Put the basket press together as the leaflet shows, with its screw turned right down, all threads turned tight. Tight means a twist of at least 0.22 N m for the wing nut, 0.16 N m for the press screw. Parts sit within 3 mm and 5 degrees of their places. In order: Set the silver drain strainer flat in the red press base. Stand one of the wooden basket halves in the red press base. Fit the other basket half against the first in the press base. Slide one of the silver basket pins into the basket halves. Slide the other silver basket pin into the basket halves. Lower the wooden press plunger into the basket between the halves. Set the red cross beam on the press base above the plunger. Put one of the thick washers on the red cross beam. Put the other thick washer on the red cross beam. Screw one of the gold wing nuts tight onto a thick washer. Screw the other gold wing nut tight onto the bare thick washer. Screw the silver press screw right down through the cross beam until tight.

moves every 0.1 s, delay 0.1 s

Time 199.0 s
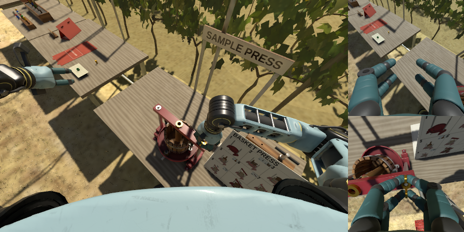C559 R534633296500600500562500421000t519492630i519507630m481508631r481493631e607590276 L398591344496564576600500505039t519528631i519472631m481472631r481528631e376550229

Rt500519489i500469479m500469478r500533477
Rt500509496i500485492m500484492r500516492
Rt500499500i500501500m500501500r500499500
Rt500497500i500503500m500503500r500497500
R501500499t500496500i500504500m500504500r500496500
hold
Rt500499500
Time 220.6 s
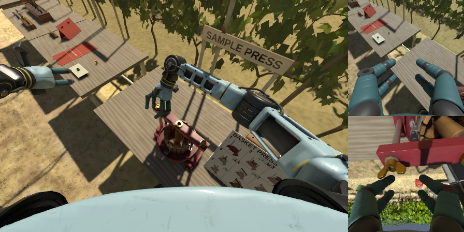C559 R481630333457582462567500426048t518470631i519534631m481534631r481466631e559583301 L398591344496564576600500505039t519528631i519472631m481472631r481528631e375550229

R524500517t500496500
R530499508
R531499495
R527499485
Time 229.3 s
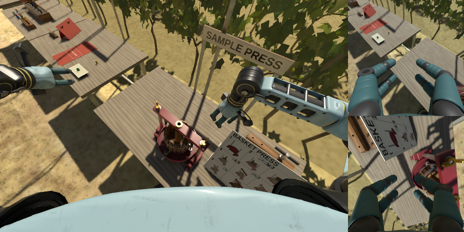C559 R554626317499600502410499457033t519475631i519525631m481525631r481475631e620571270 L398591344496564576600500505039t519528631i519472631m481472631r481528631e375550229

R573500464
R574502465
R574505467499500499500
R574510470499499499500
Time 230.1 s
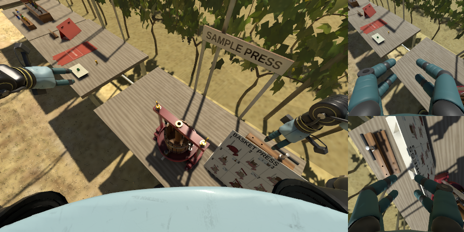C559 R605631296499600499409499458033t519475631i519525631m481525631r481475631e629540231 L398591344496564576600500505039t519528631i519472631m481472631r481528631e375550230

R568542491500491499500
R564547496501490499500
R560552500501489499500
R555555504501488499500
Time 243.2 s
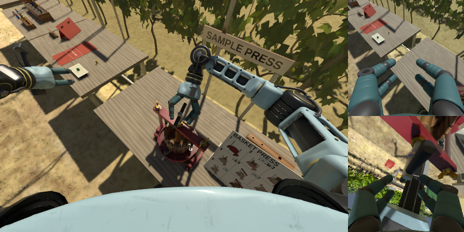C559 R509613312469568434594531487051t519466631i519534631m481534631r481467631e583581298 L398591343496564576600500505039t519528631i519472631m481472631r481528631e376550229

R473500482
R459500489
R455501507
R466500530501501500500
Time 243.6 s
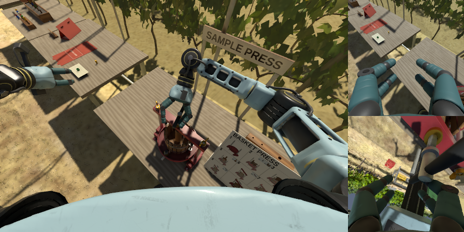C559 R499613309469568434594531487055t519466631i519537631m481534631r481467631e579582299 L398591343496564576600500505039t519528631i519472631m481472631r481528631e375550229

R483502547i500492500
R507505558i500486500
R531507549i500495500
R548508523
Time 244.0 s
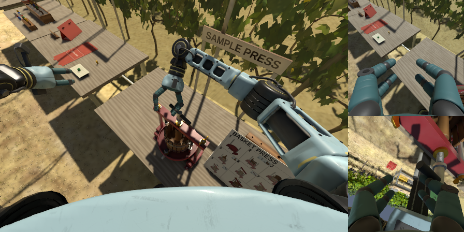C559 R494612323469569435595529486051t519466631i519534630m481534631r481466631e565577306 L398591345496564577600500505039t519528631i519472631m481472631r481528631e375550232

R555507494i500500501e550503492
R543502465i500502501e558505486
R524500447i500503501
R495500445i500505501
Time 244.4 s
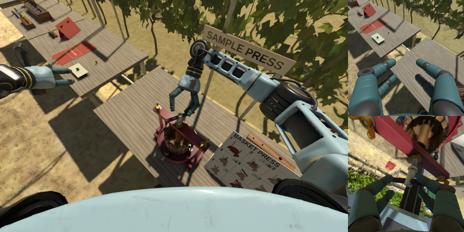C560 R510614320468569435594531486047t519466631i519529631m481534631r481466631e578576300 L398591343496565576600500505039t519528631i519472631m481472631r481528631e375550228

R470500456i500505501
R453501481i500504500
R448502504i500502500
R460501528
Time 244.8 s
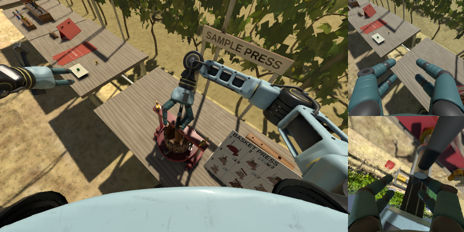C559 R500615309469569435594531487054t519466631i519536632m481534631r481466631e582579299 L398591344496564576600500505039t519528631i519472631m481472631r481528631e375550229

R478501543500500501500i500498500
R505504554i500495500
R527505549i500498499
R546504526
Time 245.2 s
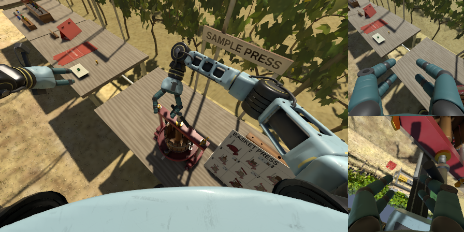C559 R495615323469568434594530487052t519466631i519534631m481534631r481466631e566576304 L398591344496564576600500505039t519528631i519472631m481472631r481528631e376550230

R554501499
R547500470i500501500
R530500452
R502501448i500503501
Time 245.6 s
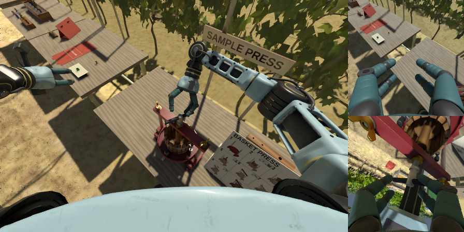C559 R510616321468569435594531487049t519466631i519532631m481534631r481466631e577576301 L398591343496564576600500505039t519528631i519472631m481472631r481528631e375549228

R478502454
R458502473
R449501495i500501500
R455501520
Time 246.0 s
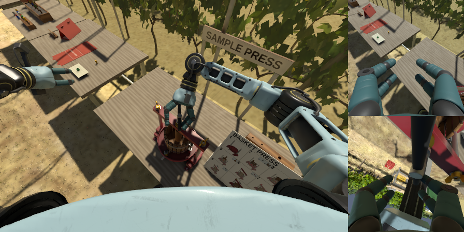C559 R502617308469569434594531487054t519466631i519536632m481534631r481466631e583580298 L398591344496564576600500505039t519528631i519472631m481472631r481528631e375550229

R470501539i500498500
R495503552i500493500
R519505553i500497500
R541505535
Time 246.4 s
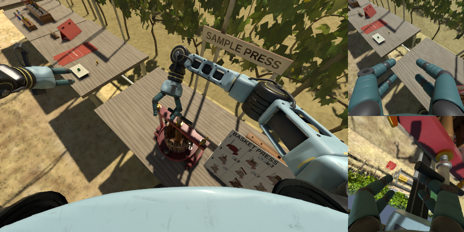C559 R494617322469569434594530487052t519466631i519534631m481534631r481466631e566577305 L398591344496564577600500505039t519528631i519472631m481472631r481528631e376550231

R553502510
R550500478i500501500
R537500456
R511501447i500503500
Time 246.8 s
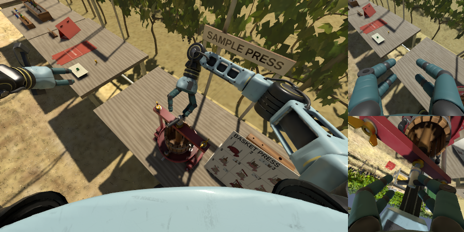C560 R508618324468568434594531487049t519466631i519531631m481534631r481466631e576577300 L398591343496565576600500505039t519528631i519472631m481472631r481528631e376549227

R486501450
R462502467i500503500
R450502487
R452501513
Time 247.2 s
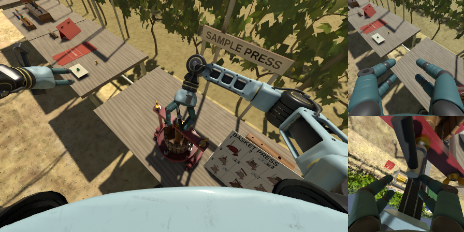C559 R506619309468569435594531487053t519466631i519535631m481534631r481466631e583581298 L398591344496564576600500505039t519528631i519472631m481472631r481528631e375550229

R463501533i500498500
R487501548
R511505556i500495499
R535506542
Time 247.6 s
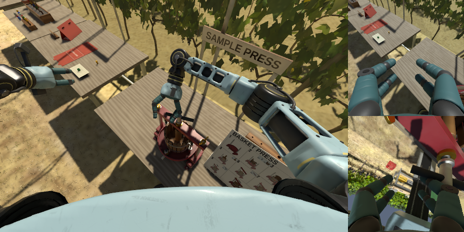C559 R493619320469569434594530486053t519466631i519535631m481534631r481466631e567579305 L398591344496564577600500505039t519528631i519472631m481472631r481528631e376550232

R551504520i500498500
R553501488i500500501
R544500463i500501501
R519500448i500503501
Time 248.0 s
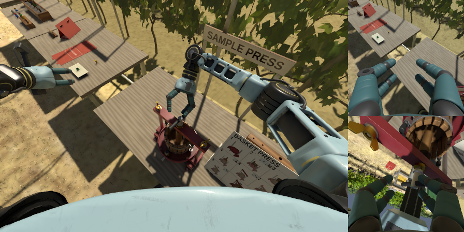C560 R506620325468568434594531487049t519466631i519531631m481534631r481466631e574577300 L398592343496565576600500505039t519528631i519472631m481472631r481528631e376549227

R494501447
R468501461i500503500
R453502480
R450501506
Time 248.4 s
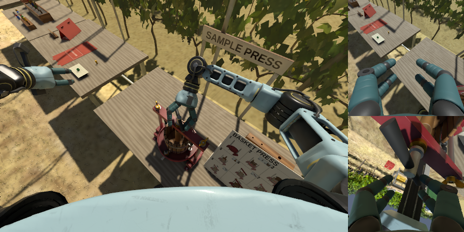C559 R507621310468569435594531487052t519466631i519535631m481534631r481466631e583581298 L398591344496564576600500505039t519528631i519472631m481472631r481528631e375550229

R458501527
R480501543
R504505555i500495500
R530505546
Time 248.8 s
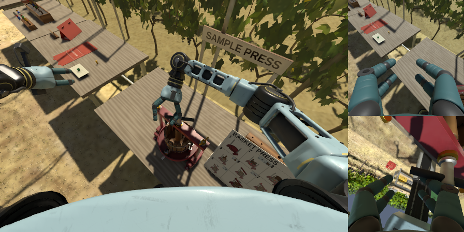C559 R493621319469569434594530487053t519466631i519535631m481534631r481466631e568580304 L398591344496564577600500505039t519528631i519472631m481472631r481528631e376550231

R546504527
R548501496
R540500471i500501500
R524499469
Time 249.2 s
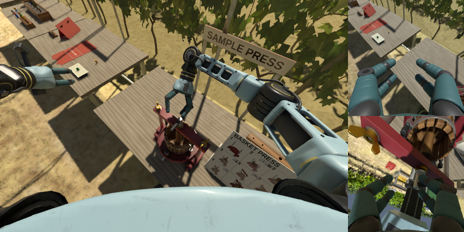C560 R506622324468568434594531487050t519466631i519532631m481534631r481466631e571578301 L398591343496565576600500505039t519528631i519472631m481472631r481528631e376550228

R511499481i500502500
hold
hold
hold
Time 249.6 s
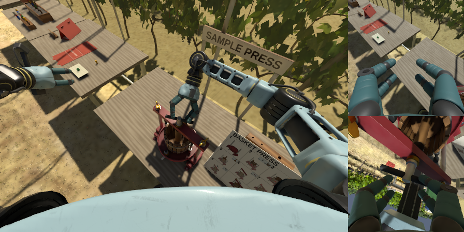C559 R510622319468569435594531487051t519466631i519534631m481534631r481466631e580580300 L398591344496564576600500505039t519528631i519472631m481472631r481528631e375550229

hold
hold
R502499497
R502499498
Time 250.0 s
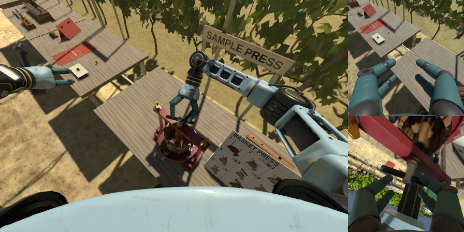C559 R510622319468568434594531487051t519466631i519534631m481534631r481466631e580580299 L398591343496564576600500505039t519528631i519472631m481472631r481528631e376550228

hold
R501500499
hold
hold
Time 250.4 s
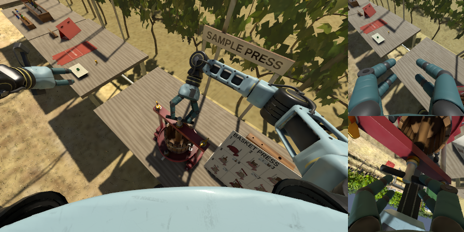C559 R510622319468568434594531487051t519466631i519534631m481534631r481466631e580580299 L398591343496564576600500505039t519528631i519472631m481472631r481528631e376550229

hold
R502490499
R501481499502498500500t500506500i500494500m500494500r500506500
R500480499508488502500t500502500i500496500m500496500r500504500
R499487498516476504500t500509498i500485497m500485497r500514497
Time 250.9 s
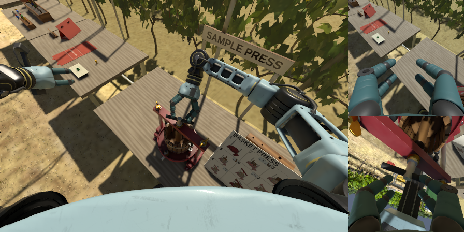C559 R510619319469569435594531488050t519467631i519533631m481533631r481467631e581579299 L398591343496564576600500505039t519528631i519472631m481472631r481528631e375550229

R499494497522467505500t500517495i500474492m500474492r500526492
R498500497525463506500t500504500i500496500m500496500r500504500
R499502497526461506500t500500501i500500501m500500501r500500501
R499503497526460506500t500496503i500509504m500509504r500491504
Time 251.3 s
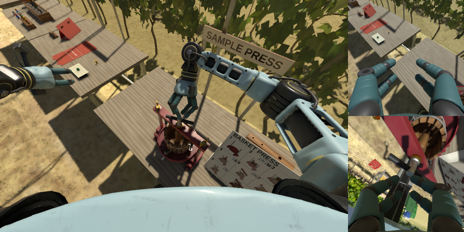C559 R510617319483579442592535520020t519480628i519516628m481516627r481484627e578575302 L398591343496564576600500505039t519528631i519472631m481472631r481528631e376550229

R500503497526460506500
R500504497526461506500
R500504496526461506500
R500504496525463506500
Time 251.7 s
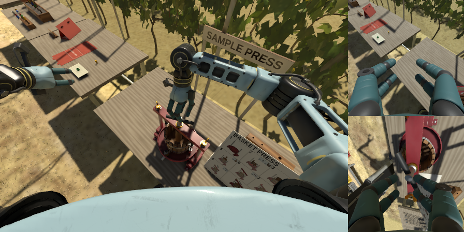C559 R510618319499594465567526569030t519476631i519523631m481523631r481478631e579572302 L398591343496564576600500505039t519528631i519472631m481472631r481528631e376550229

R500503496521468505500
R501502497516475504500
R501501498510485503500
hold
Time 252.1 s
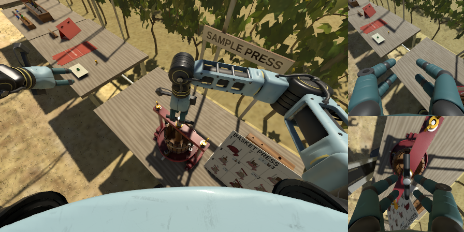C559 R509620318501600496527503596031t519477631i519523631m481523631r481477631e583570302 L398591344496564576600500505039t519528631i519472631m481472631r481528631e376550229

hold
hold
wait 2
R501500499
R500500500
